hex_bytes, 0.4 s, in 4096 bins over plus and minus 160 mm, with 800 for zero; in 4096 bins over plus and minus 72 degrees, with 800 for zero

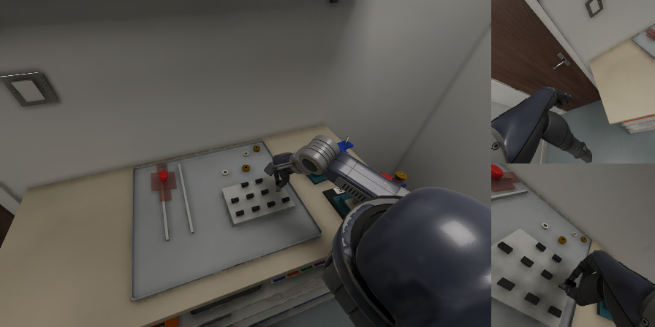R 109 537 472, 0 100 0, -34 0 94, 0, tips 15 37 124, 16 58 125, 7 44 67, -9 40 59, -21 39 54. L -562 261 -60, 0 100 0, 56 0 -83, 96, tips 15 12 123, 21 -106 124, 4 -106 125, -13 -107 122, -28 -104 102. Base. Head -34 44. Camera 607, 0 70 72, 100 0 0

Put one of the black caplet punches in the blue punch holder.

77B82761F80D8037F3FEB8008008007FE7F47FF80180F7CC80180B7EE7FB80E7EA800800800800800800000800800800800800800800800800800800800800800800800800800800800
